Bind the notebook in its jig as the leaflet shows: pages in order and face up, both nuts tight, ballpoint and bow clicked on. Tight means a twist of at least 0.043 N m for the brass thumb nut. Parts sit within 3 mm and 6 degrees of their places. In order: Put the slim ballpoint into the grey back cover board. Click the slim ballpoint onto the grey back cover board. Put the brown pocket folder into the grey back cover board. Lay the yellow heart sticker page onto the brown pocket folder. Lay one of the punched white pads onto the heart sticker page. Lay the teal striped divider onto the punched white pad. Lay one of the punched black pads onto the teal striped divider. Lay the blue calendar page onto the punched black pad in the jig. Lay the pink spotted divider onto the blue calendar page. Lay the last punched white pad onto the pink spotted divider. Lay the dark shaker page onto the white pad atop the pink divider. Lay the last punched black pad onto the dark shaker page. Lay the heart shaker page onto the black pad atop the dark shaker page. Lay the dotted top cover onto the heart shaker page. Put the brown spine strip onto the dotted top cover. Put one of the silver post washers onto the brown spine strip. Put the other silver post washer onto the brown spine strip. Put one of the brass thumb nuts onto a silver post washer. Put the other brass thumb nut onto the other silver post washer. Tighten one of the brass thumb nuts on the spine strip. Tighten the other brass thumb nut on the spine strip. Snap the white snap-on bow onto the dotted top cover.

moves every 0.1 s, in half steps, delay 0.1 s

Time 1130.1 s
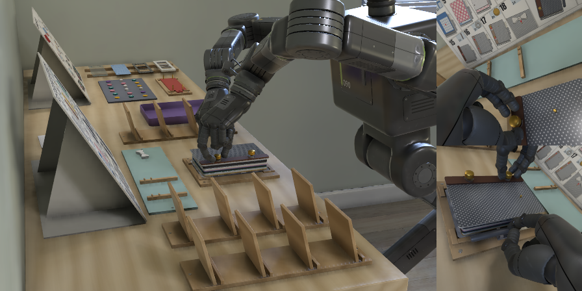C519 R504630624527595483454498411000t532578594i529610621m505540564r490537559l478538555e520577729 L499621579499600501572500570021t515471624i524435626m506435626r490460566l478461559e538545528

L503498501499450498500
hold
L503498498
hold
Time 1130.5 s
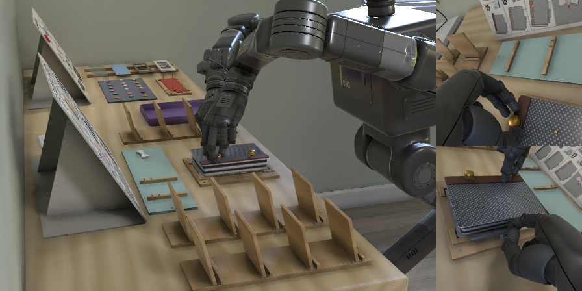C519 R504630624527595483454497411000t532578594i529610621m505540564r490537559l478538555e520577729 L499621580500600500548500588021t515471624i524435626m506435626r490460566l478461559e536545533

hold
Lt500495500i500505500m500506500
hold
Lt500495500i500506500m500506500
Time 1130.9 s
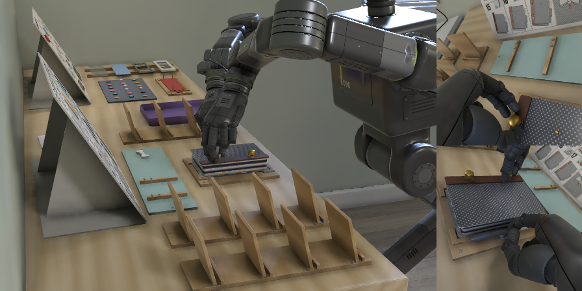C519 R505630624527595483454498411000t532578594i529610621m505540564r490537559l478538555e520577729 L499621579500600500548500588014t515468624i524439626m506440626r490460566l478461559e536545533

Lt500501500i500506500m500506500
Li500506500m500506500
Li500501499m500504499
Lt501492498i499503498m500502498l501500500
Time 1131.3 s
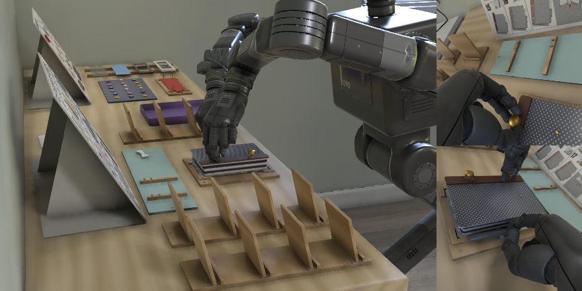C519 R504630624527595483454498411000t532578594i529610621m505540564r490537559l478538555e520577729 L499621579500600500548500588011t515470625i524443626m506445626r490460566l478461559e536545533

Lt502486496i499504498m500504497r500500497l501500498
hold
Li499505499r500500497l501500497
L502498499500510500500t501490497r500500497
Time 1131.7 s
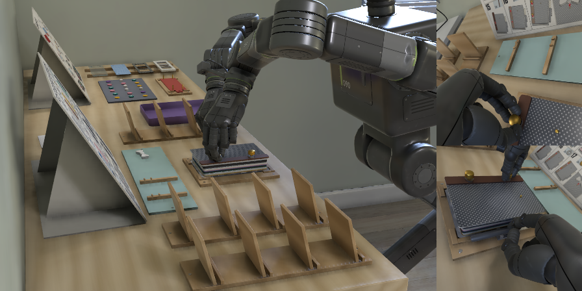C519 R505630624527595483454498411000t532578594i529610621m505540564r490537559l478538555e520577729 L499622579500600500548500588008t515467624i524443626m507444625r490460563l479461557e536545533

L502498499500532500500l501499498
L502498499500560500500i499506498r500500497l500500498e523486462
L502498499500590500500
L502498499500608500500r500499497l500500498e550490418
